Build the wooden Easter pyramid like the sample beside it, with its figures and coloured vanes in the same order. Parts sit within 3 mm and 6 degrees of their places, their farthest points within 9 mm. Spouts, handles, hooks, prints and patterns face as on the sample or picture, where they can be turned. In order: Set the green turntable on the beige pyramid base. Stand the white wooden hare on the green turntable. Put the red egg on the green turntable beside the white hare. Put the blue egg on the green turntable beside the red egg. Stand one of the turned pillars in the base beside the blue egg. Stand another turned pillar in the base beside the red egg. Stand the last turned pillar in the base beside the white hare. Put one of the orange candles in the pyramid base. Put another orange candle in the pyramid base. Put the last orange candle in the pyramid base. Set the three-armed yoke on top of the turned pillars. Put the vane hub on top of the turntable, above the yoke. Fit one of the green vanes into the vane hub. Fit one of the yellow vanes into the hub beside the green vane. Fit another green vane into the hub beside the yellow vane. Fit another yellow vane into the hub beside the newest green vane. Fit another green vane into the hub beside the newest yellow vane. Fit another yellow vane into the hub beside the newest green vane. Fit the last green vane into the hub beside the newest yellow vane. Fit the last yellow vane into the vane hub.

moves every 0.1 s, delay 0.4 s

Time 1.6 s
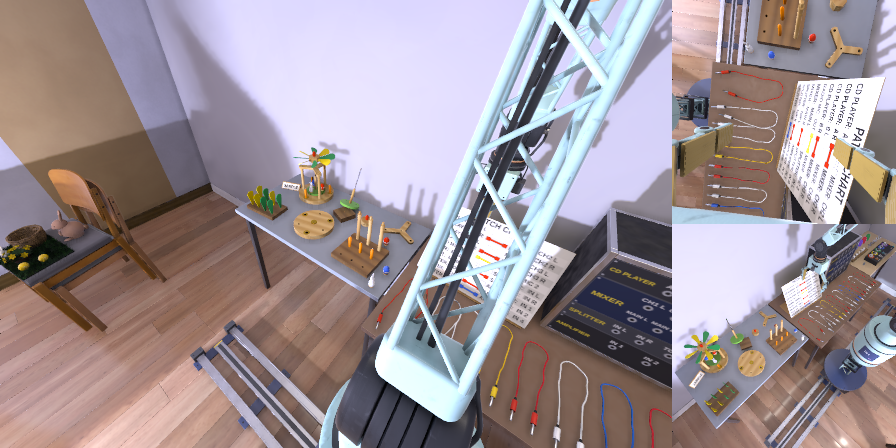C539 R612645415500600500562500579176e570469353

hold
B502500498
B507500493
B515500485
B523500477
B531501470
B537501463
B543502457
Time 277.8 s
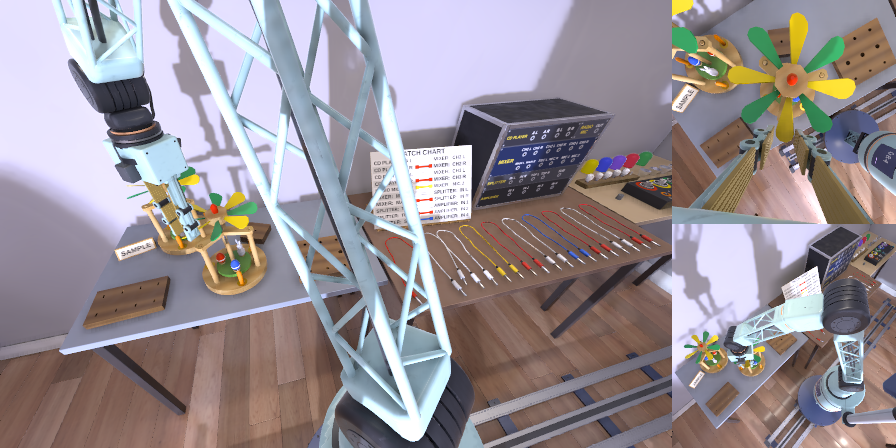C539 R397614380500600500591500459040e469457321

R498500501
hold
hold
R502500499
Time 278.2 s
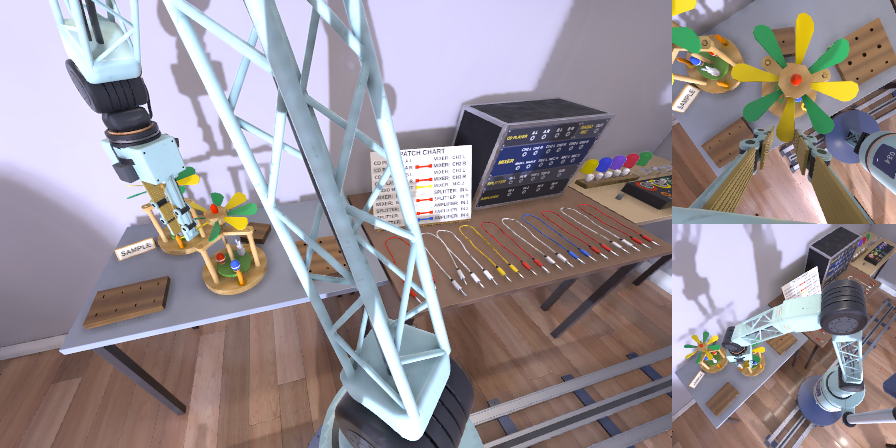C539 R395614380500600500591500459040e468457321

R503500499500500500524
R503498499
R501495500
R501487500
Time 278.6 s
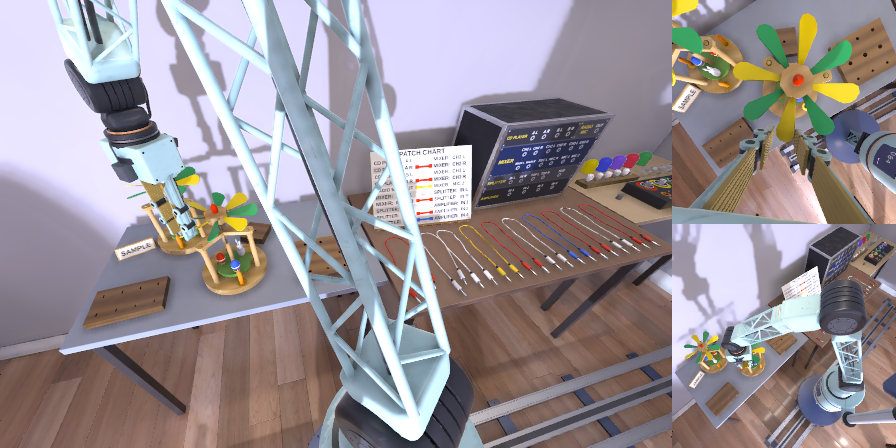C539 R395614381500600500591500459040e468457322

R503478503500500502500
R513469510502501508500
R523466517503502515500
R530470519504503519500
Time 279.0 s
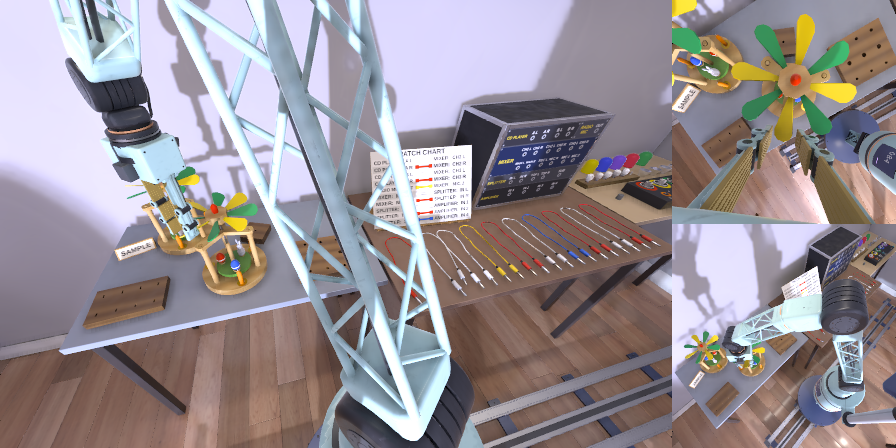C539 R396613380500600500591500459060e469456320

R532479519504504521500
R534486518505504520500
R535491518506504516500
R535496516507504513500
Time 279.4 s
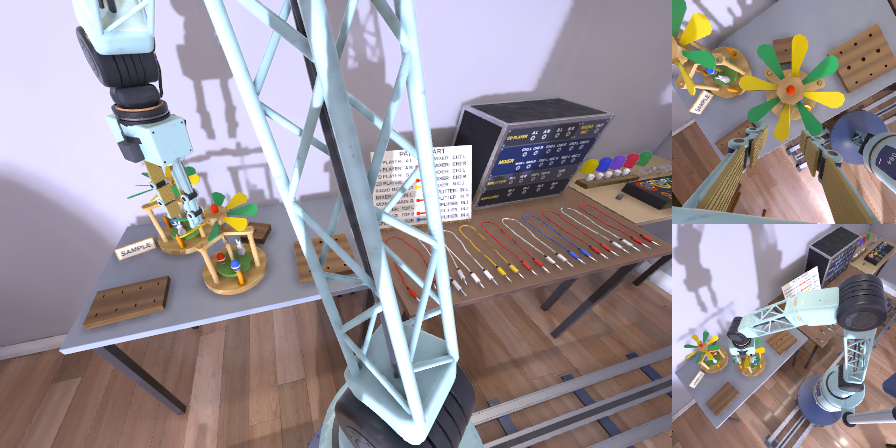C539 R401602384490599502590510458064e481452315

R533501516507505511500
R533505515507505508500
R531510514507504506500
R526515512507503504500
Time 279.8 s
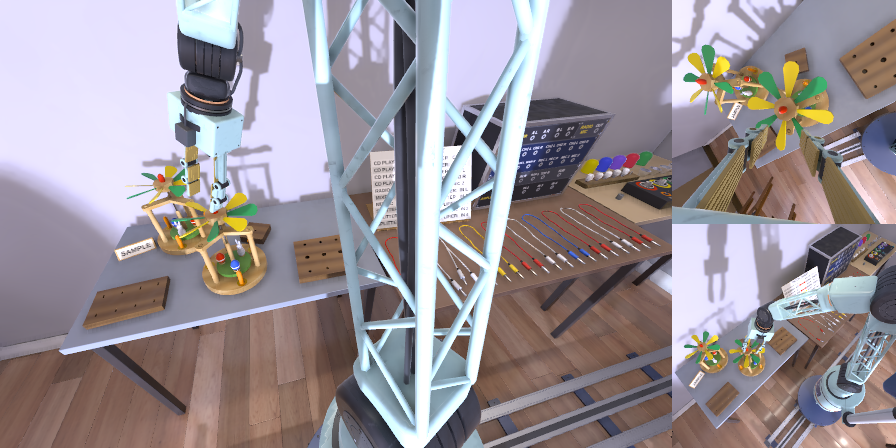C539 R416595393460591511580540455064e504446305

R521518510507503502500
R515522510506503501500
R509524509505502500500
R504526509504502500500
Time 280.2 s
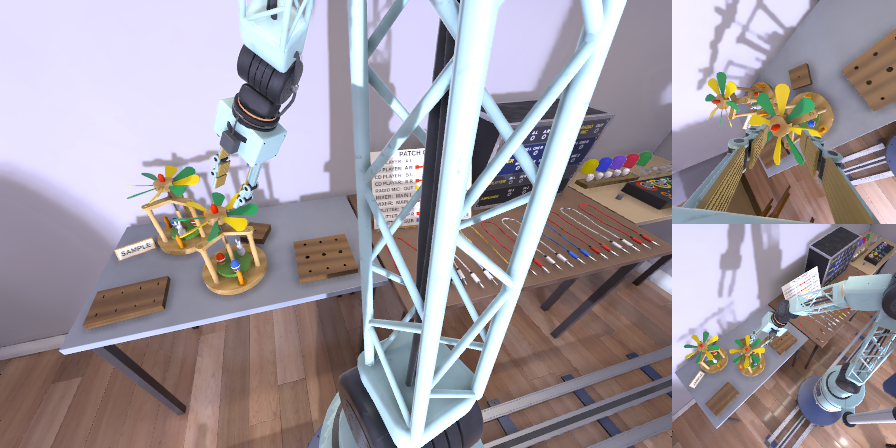C539 R430597399449583522570555455064e509445304

R498527509503502500500
R493527509
R489524509
R489517507501500499500
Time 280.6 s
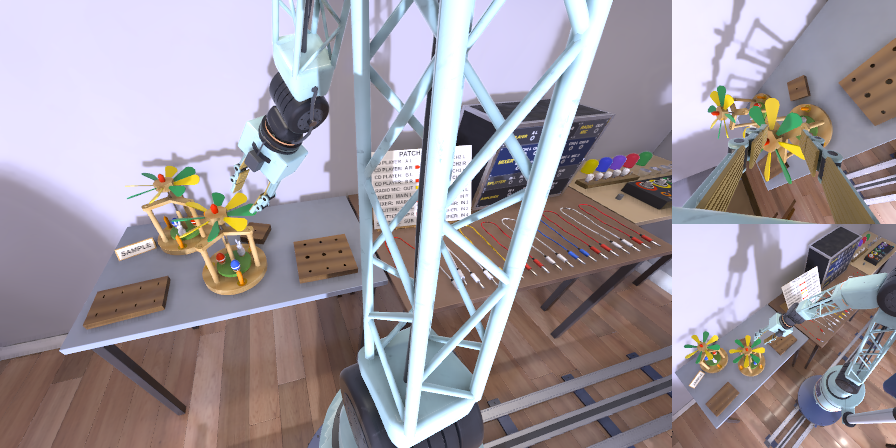C539 R435606403447579530567561458064e507447311

R493509504
R496505502
hold
hold
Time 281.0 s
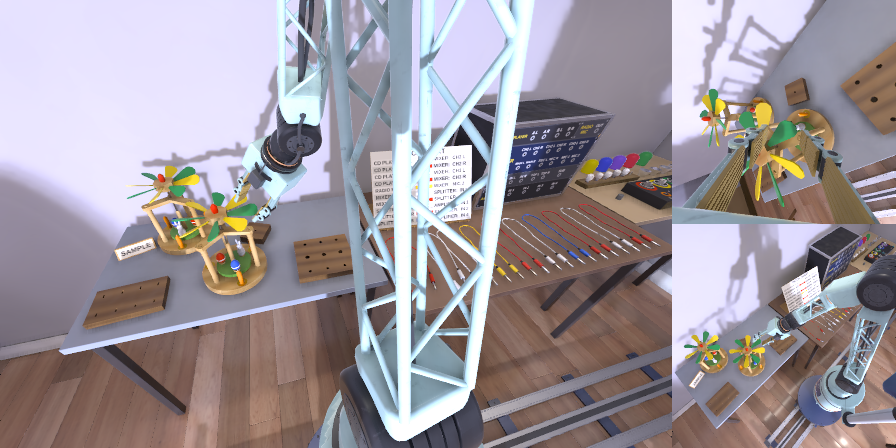C539 R433617407447579532567562458064e501450323

hold
hold
hold
hold
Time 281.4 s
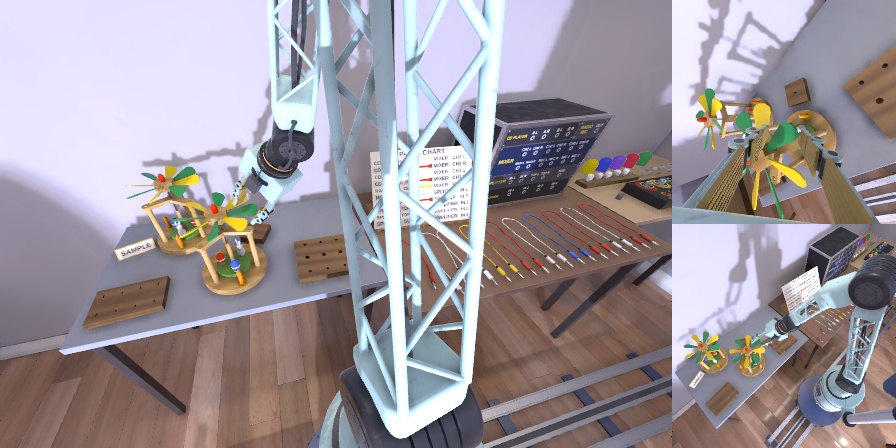C539 R431619408448579533567562459064e500451325

hold
R499498501
R499496502
R499495503
R500495503
R500495502
R500495501
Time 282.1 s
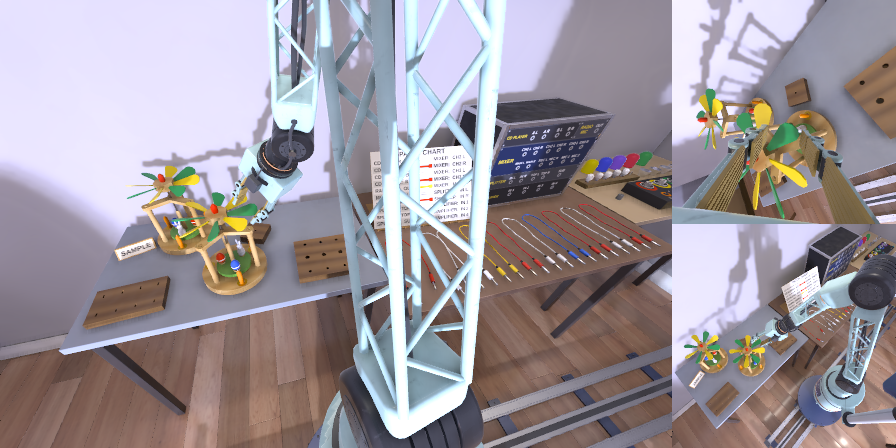C539 R431618408448579533567562458064e500450324

R499496500
R500497500
R500498500
hold
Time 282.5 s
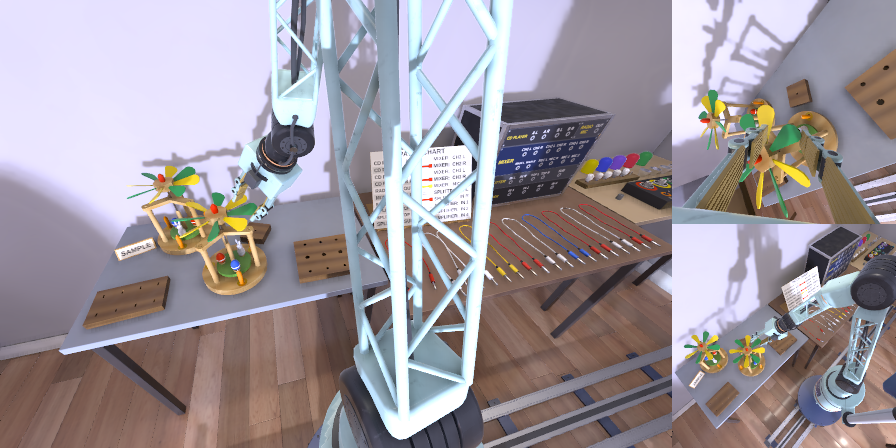C539 R431616409448579533567562458064e501450323

hold
hold
hold
R501501500
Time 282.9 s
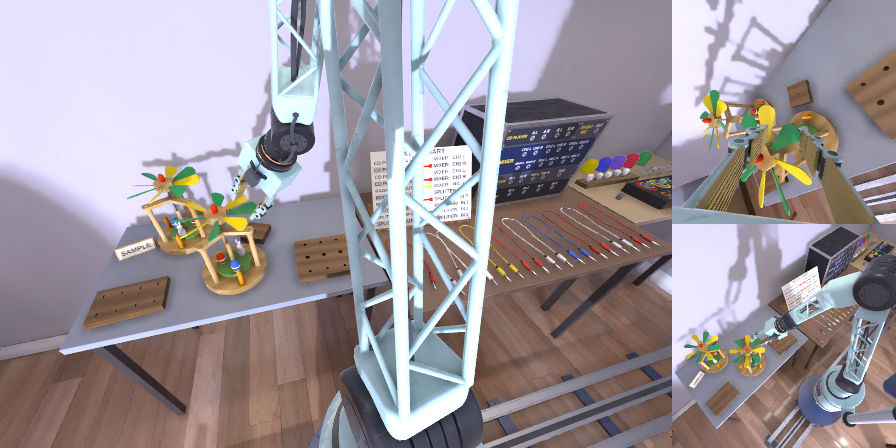C539 R431615409448579533567562458064e501450322

R502501499
R502502499
R502502498
R502502498
R503500498
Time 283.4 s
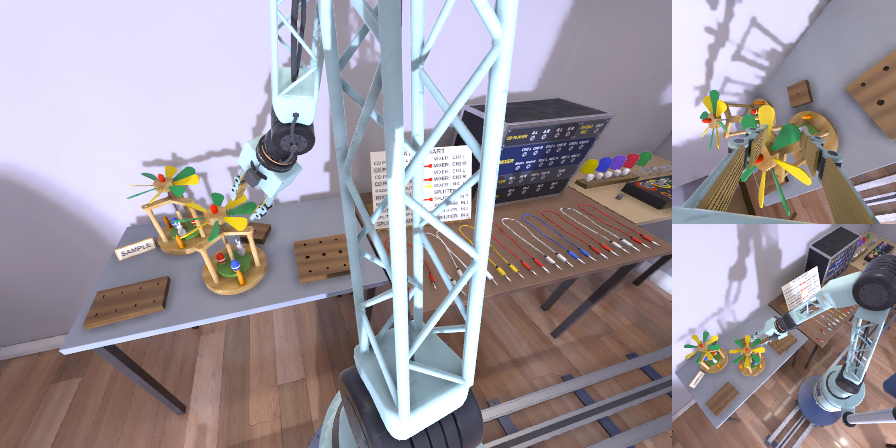C539 R431615409448579533567562458064e501450322

R504498498
R508492496
R511483496501499500500
R515474506504495500500
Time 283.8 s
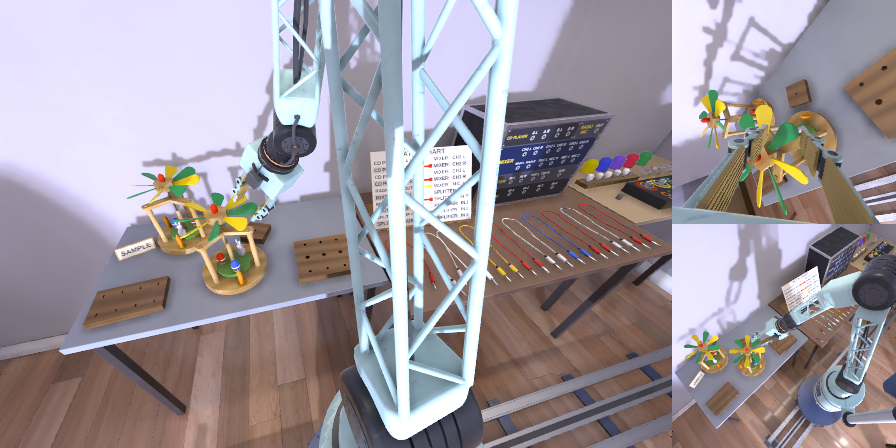C539 R432616408448579533567562458064e501450322

R514470521508490500500
R507475537509486501500
R496485544507483502500
R482504537502483504500
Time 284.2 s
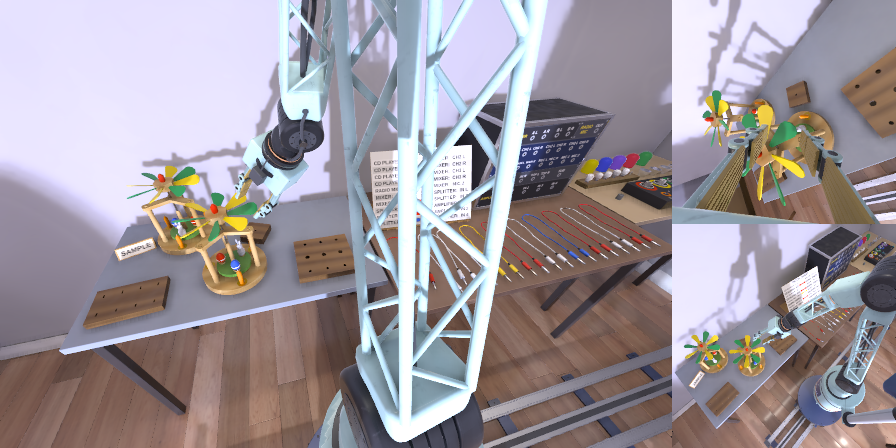C539 R436609408446578533568563462064e506448316

R472519523497483505500
R467529511495487506500
R468532503494491505500
R474526498497495504500
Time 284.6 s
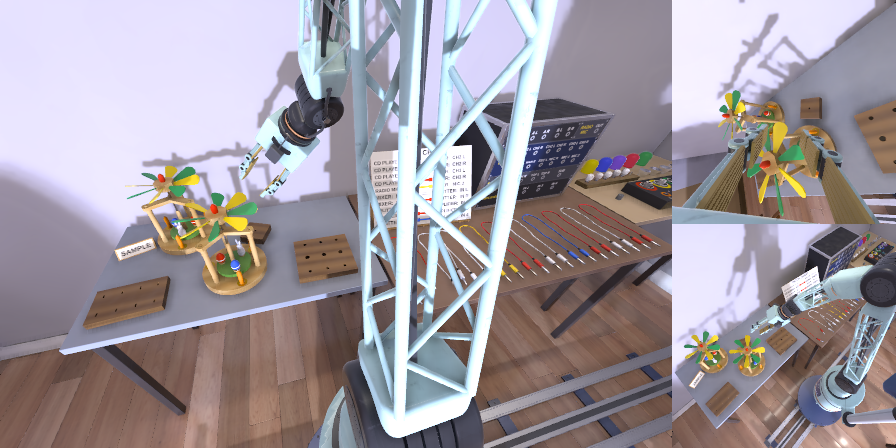C539 R435603423438574526572567483064e507450327

R481519501
R490510501
R495505501500501501500
hold
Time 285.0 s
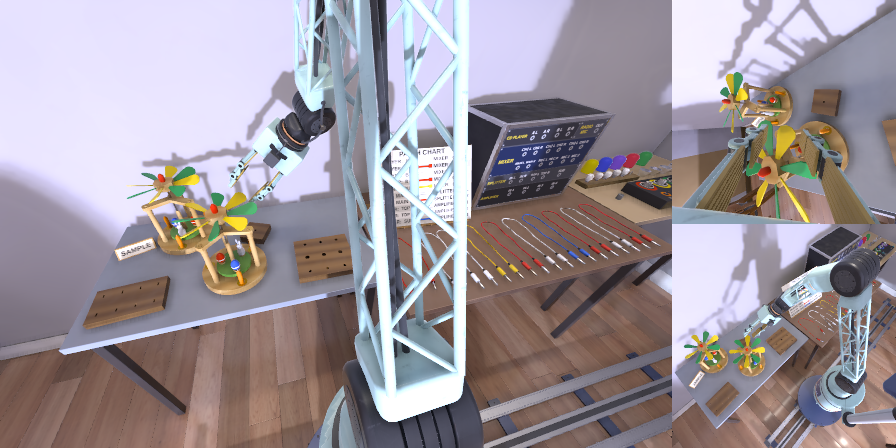C539 R423615425431572511571570489064e501459348

hold
R500500500
hold
hold
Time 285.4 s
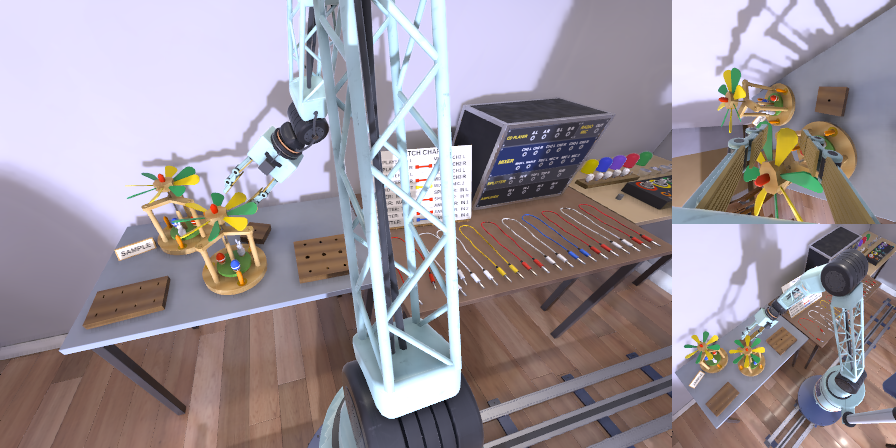C539 R420618426430571511570571489064e498461351

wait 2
R501499500
R504497499
R511490498
R520483497501501499500
R534479496504505496500
R544480494506510493500
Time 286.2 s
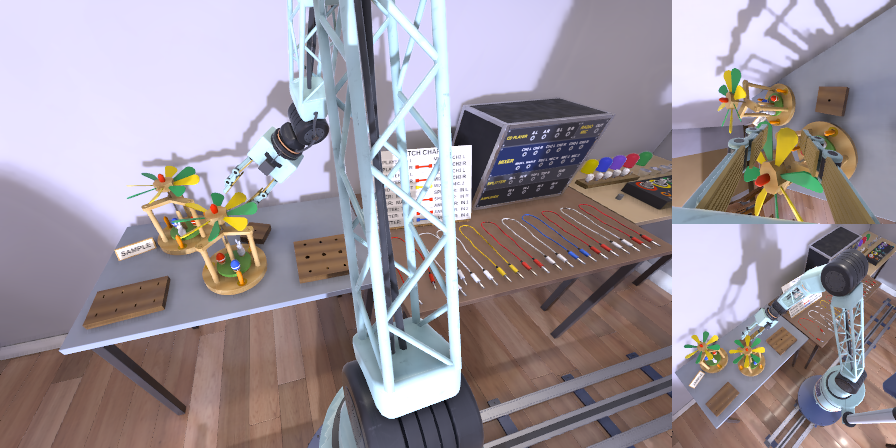C539 R420617426430571511570571489064e499461351

R545487484505513492500
R535497474502514494500
R512506465497514497500
R490511463493513500500
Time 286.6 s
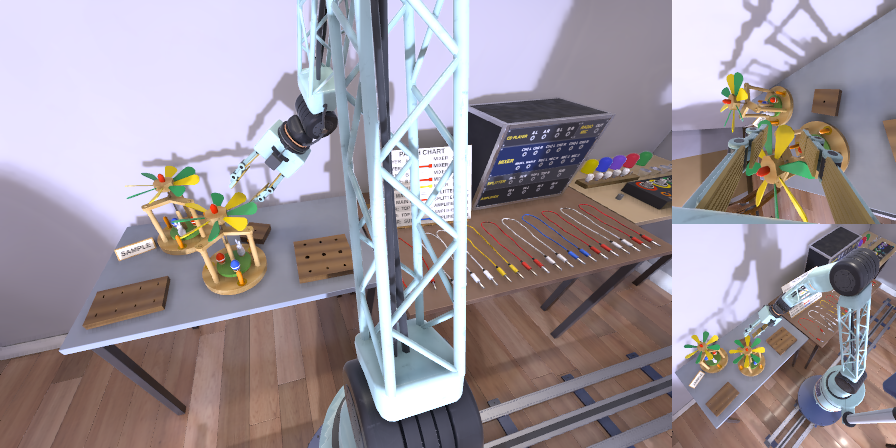C539 R431611424433572517571569488064e506454338

R476517472492509500500
R475519485494505500500
R480518497
R487514502
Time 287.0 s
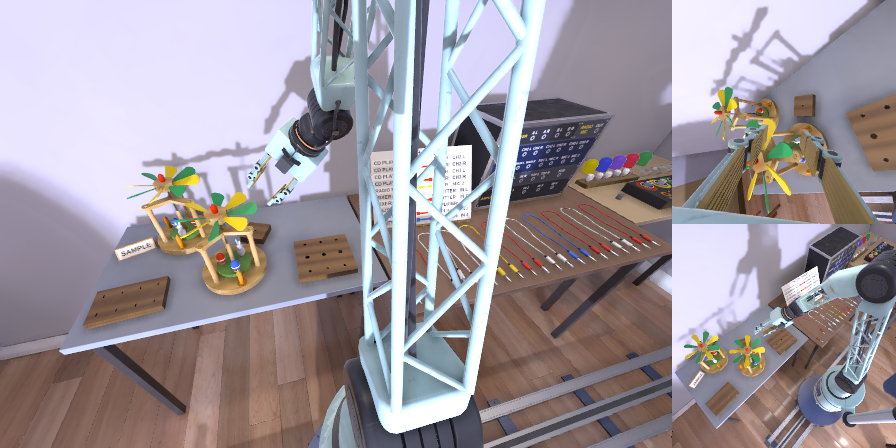C539 R441609414441575530571566474064e508449322

R494509503
R497505502
hold
hold
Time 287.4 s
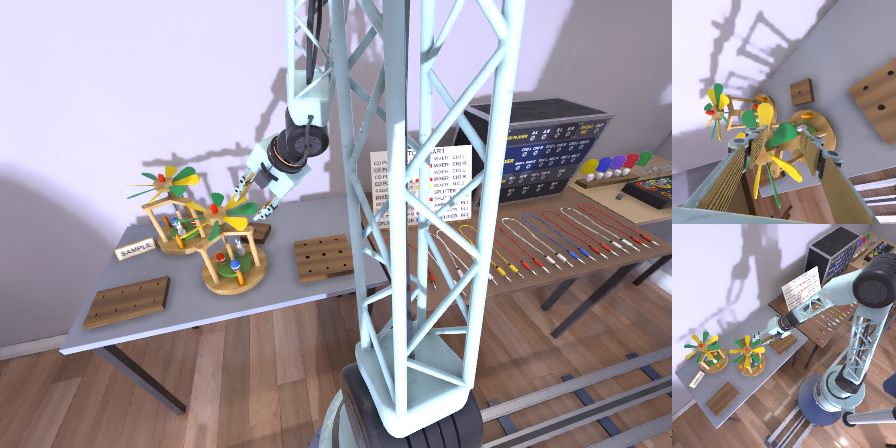C539 R432616408443577530568564465064e502451326

R499498500
R499496501
R499495501
R500495501
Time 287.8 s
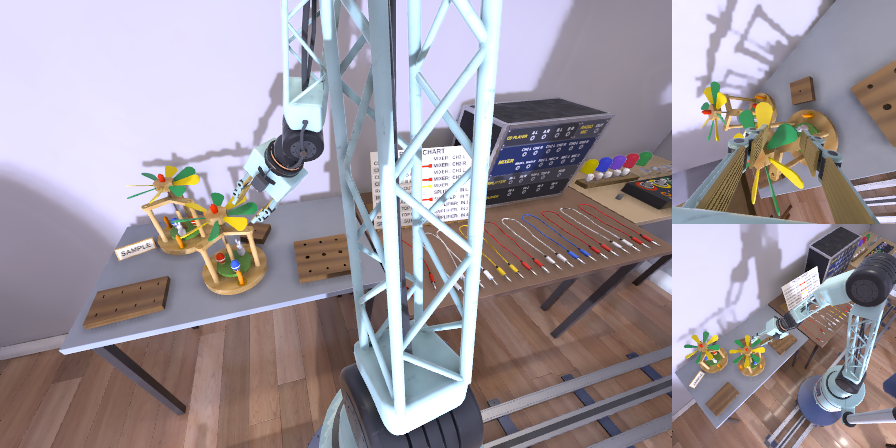C539 R431618409443577529568564465064e501452328

R500495501
R500495501
R499496500
R500496500
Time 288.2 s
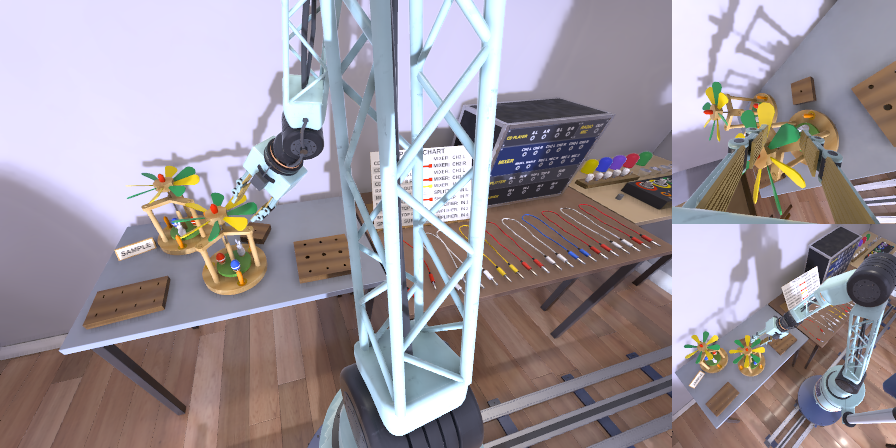C539 R431617409443577529568564465064e502451327

R500497500
R500498500
hold
hold
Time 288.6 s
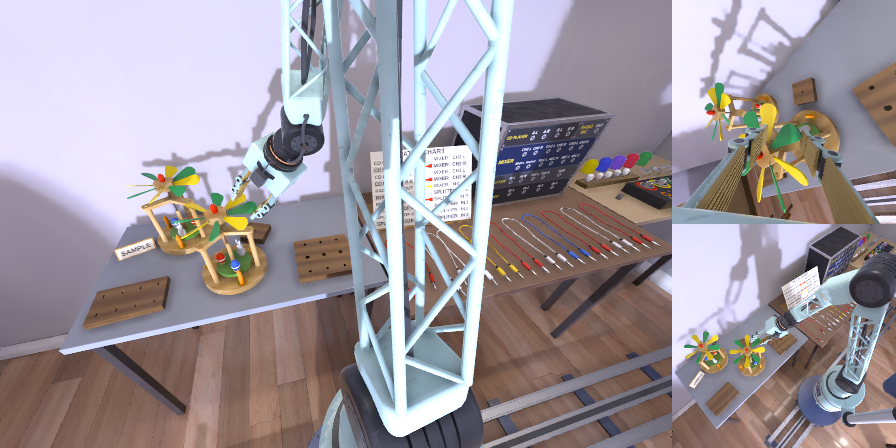C539 R431615409443577529568564465064e502451325

hold
hold
R501500500
R501501499
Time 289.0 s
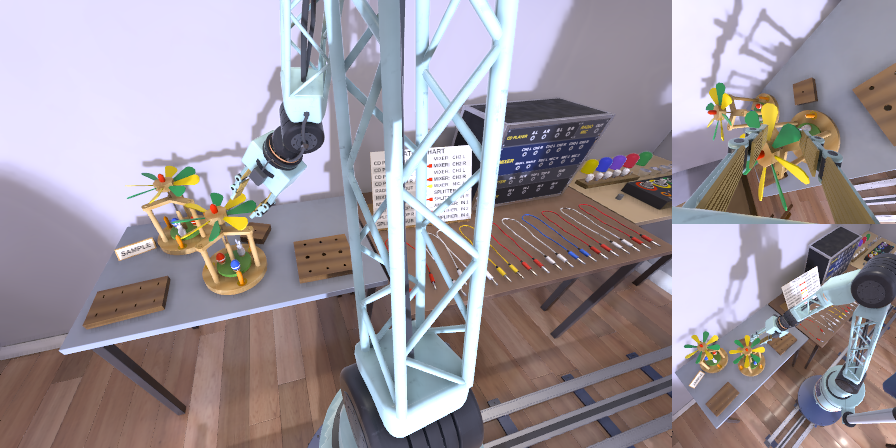C539 R431614409443577529568564465064e502450324

R502501499
R502502499
R502502499
R502503499
R503502499
R504501499
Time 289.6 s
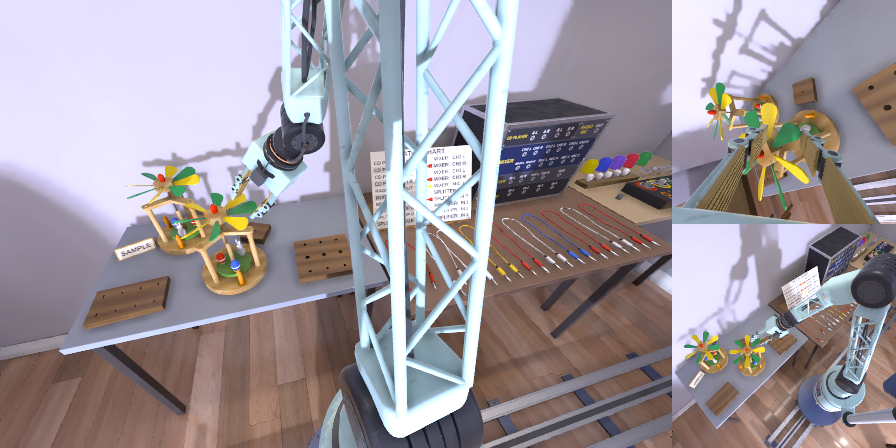C539 R431614409443577529568564465064e503450325

R505498498
R508490496
R510481493
R506472491497497502500
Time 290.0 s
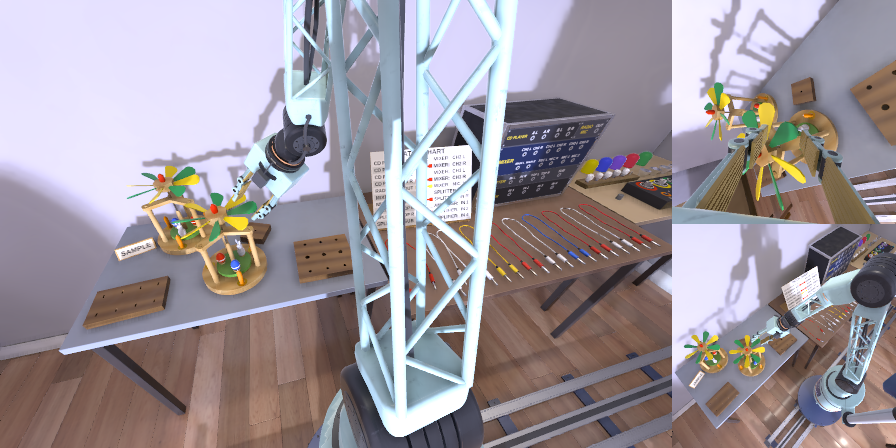C539 R432615408443577529568564465064e503450325

R498469490494495503500
R493470490492493503476
R485473486490492501500
R478477485487490499500
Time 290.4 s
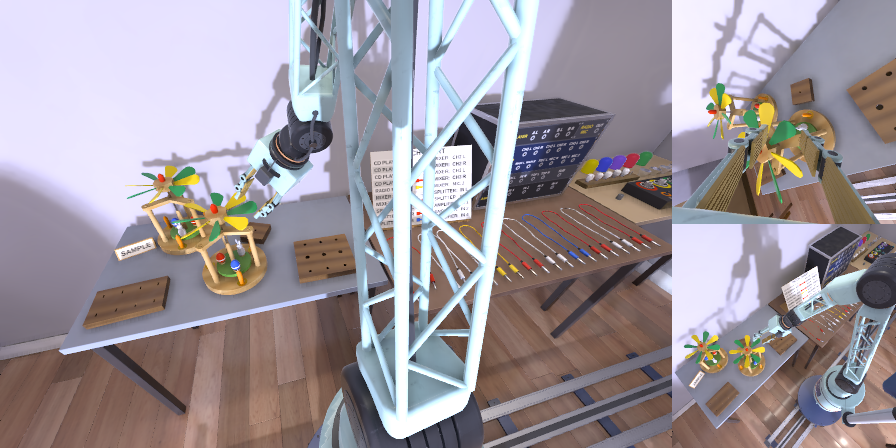C539 R436610406442576529568565465064e507448317

R473480482486490498500
R471485481486491494500
R468490479487492489500
R466495479488493486500
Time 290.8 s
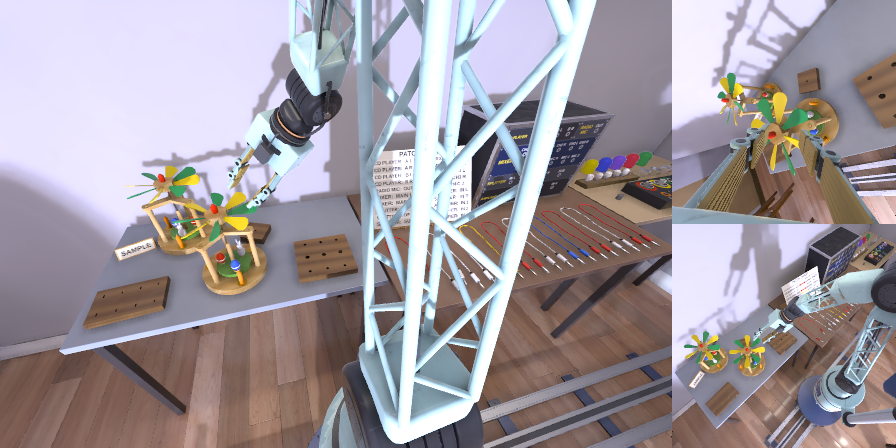C539 R431597401438578514570562464047e509447312

R468500480492496484500
R470505482495499483500
R472508483498500483500
R475513485501502482500
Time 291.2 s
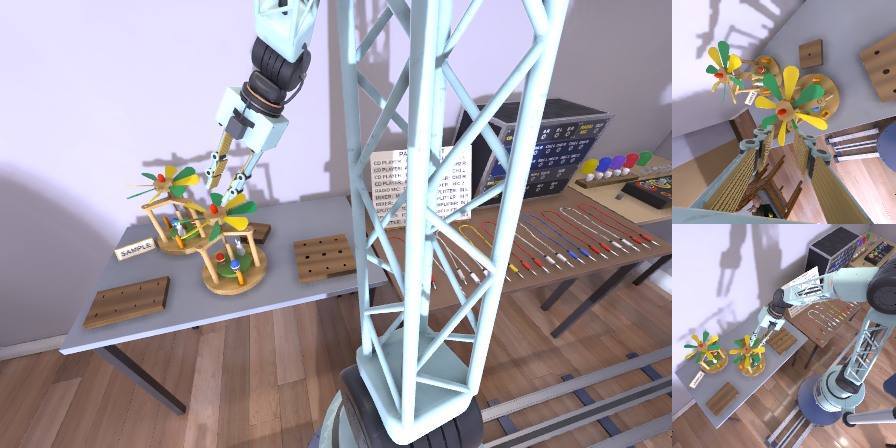C539 R420592393449586493581545463040e502448315

R477516486504503482500
R478519487506504483500
R480530489508505486500
R484538490508504489500
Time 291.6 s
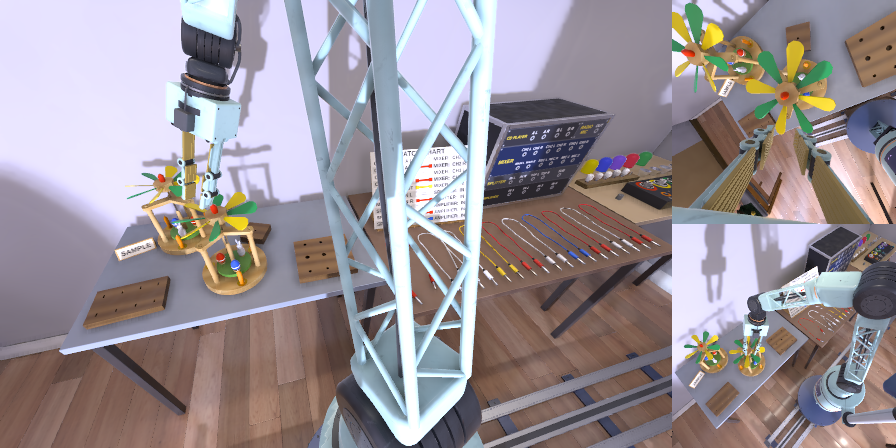C539 R409593387470594486590523462040e493450317

R491535494505503494500
R497525497
R500513499
R500506500
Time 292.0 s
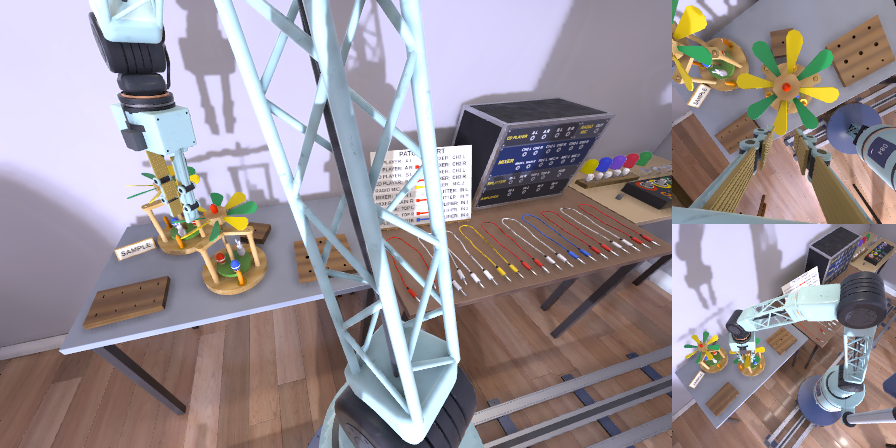C539 R400602381495600495591503458040e478453318

hold
hold
hold
hold
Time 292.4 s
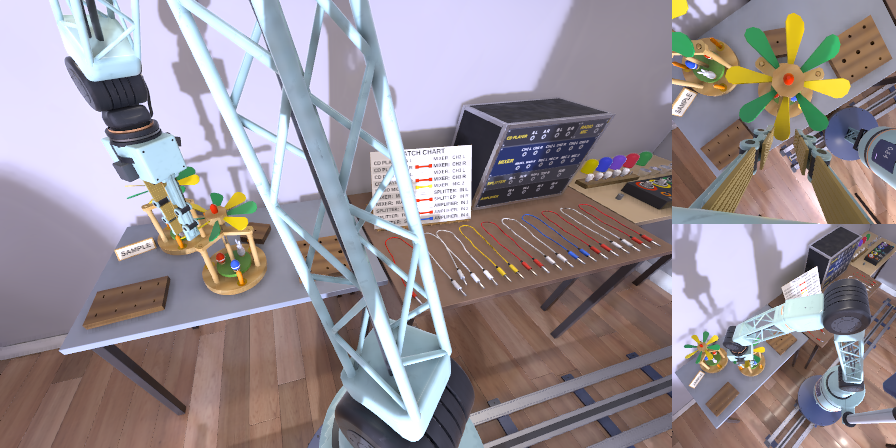C539 R397614379501600500590499456040e469457321

hold
hold
hold
R498501501
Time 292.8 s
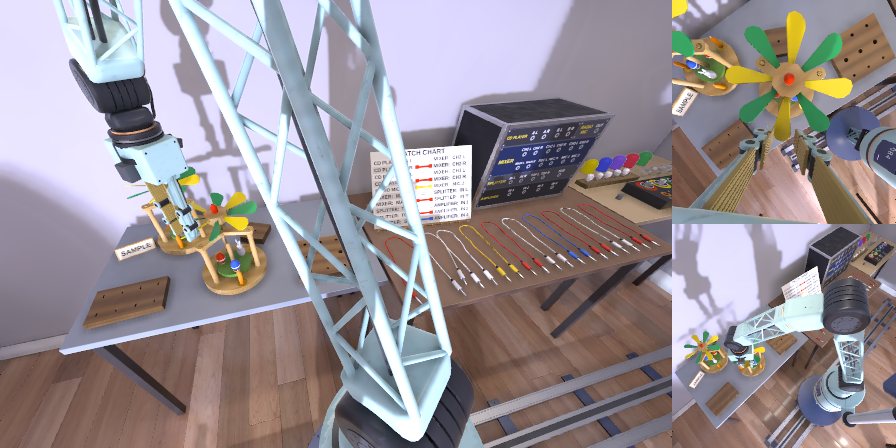C539 R397614380500600500590500456040e470456321

R497501502
R496500502
hold
R498500501
hold
R498500501
hold
